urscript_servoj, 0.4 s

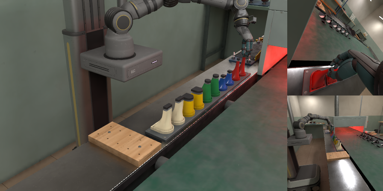R joints -66 64 -51 54 8 70 81, 534 299 871, -2 -1 -100, 71 -71 -1, 15, tips 13 24 105, 20 51 105, 5 53 105. Torso joints 482. Base. Camera 966 -959 1277, -56 70 -44, 78 62 0
servoj([-1.1433, 1.1115, -0.8883, 0.9511, 0.1453, 1.2179, 1.4061])
rq_move(207)
set_thumb([0.013, 0.024, 0.105])
set_index([0.020, 0.051, 0.105])
set_middle([0.005, 0.053, 0.105])
set_torso([0.482])
set_base([0.000, 0.000, 0.0000])

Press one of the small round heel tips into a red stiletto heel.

servoj([-1.1517, 1.0443, -0.8803, 0.9423, 0.0910, 1.2463, 1.2344])
rq_move(190)
set_thumb([0.013, 0.023, 0.105])
set_index([0.020, 0.056, 0.105])
set_middle([0.005, 0.056, 0.105])
set_base([0.000, 0.000, -0.0001])
